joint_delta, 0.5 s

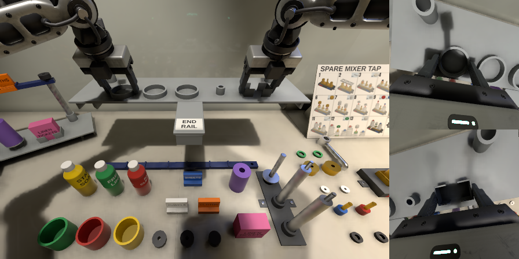R joints 121 37 -114 92 -81 73 -128, 543 -183 268, 34 0 -94, 0 -100 0, 78. L joints 101 44 -84 93 -97 90 -131, 542 212 269, 34 1 -94, 1 -100 0, 71. Torso joints 454. Base. Head 0 42. Camera 125 0 483, 74 0 -67, 0 -100 0

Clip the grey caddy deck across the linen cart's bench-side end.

R585580509645520555557490 L541547535638552562589490 T501 B500500500
